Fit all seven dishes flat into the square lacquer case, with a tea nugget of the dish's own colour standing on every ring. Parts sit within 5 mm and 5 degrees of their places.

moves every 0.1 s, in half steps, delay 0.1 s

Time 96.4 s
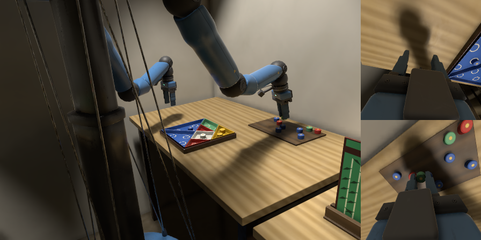C519 R610608539518598502511500401025e540552483 L476598605500600500552500415060e433560540

R385496514499508503500
R385498514498508501500
R385500514500506500500
R385500514500506500500
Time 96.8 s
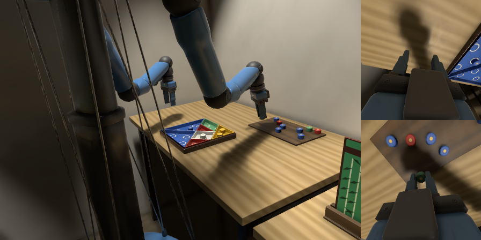C519 R585607542518598501506500400025e526560478 L476598604500600500552500415060e433560540

R385502514500508500500
R385504514499508503500
R385506514499506503500
R385508514501506502500
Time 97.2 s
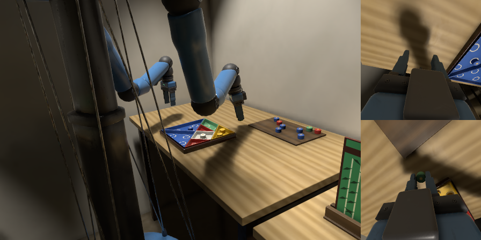C519 R559607545518598500500500400025e515564474 L476598604500600500552500415060e433560540

R389508513501506502500
R404506510500506500500
R425506508500506500500
R451506506
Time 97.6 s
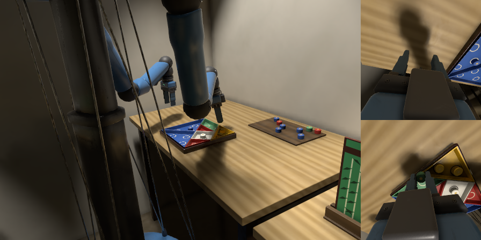C519 R536609547518598500495500400025e508565471 L476598604500600500552500415060e433560540

R472502503
hold
R498500501
hold
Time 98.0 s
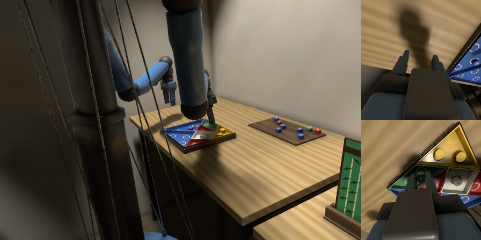C519 R528609548518598499494500400025e506566471 L476598605500600500552500415060e433560540

hold
R500514500
R500528500
R500530500
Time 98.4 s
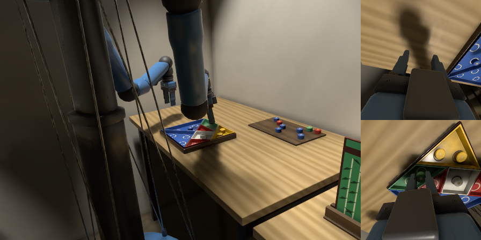C519 R528610548518598499494500400025e506566471 L476598604500600500552500415060e433560540

R500526500
R500518500
R500510500500500500504
R500504500
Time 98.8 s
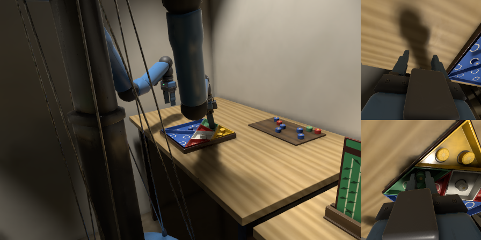C519 R528616548518598499494500400025e506566470 L476598605500600500552500415060e433560540

R500498500
R499480498
R502464499
R513466502500494500500
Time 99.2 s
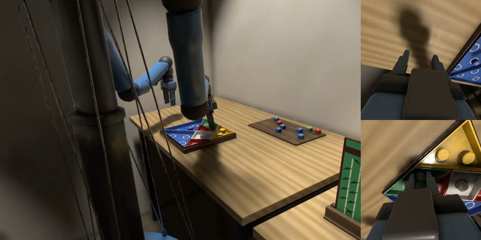C519 R528615548517598499494500400029e506566470 L476598605500600500552500415060e433560540

R529478503500488500506
R560486507500474500500
R592490510500460500500
R615492511500452500500
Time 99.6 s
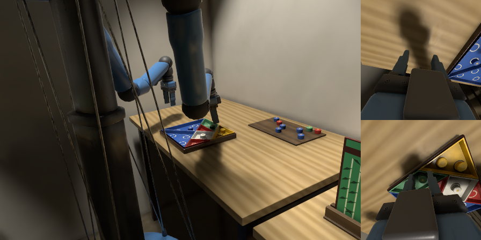C519 R535610549517598501505500400035e508565472 L475598604500600500552500415060e433560540

R625494513500446500500
R627494514500444500500
R627496514499442498500
R629500513501442497500
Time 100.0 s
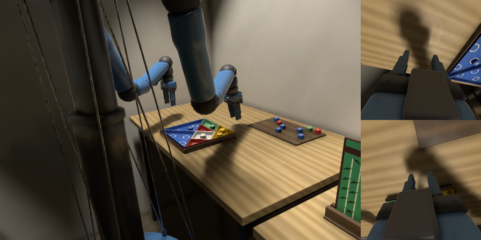C519 R562608552515599508543501410035e517562477 L476598605500600500552500415060e433560540

R629504513502442499500
R627506514500444500500
R623508514499446498500
R605508510501452497500
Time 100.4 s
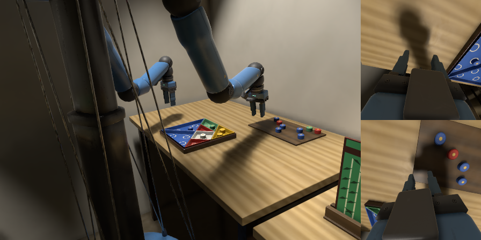C519 R590609555510599513577501436035e533555486 L476598604500600500552500415060e433560540

R583506508502462499500
R553502506500476500500
R527500504499486498500
R510500502
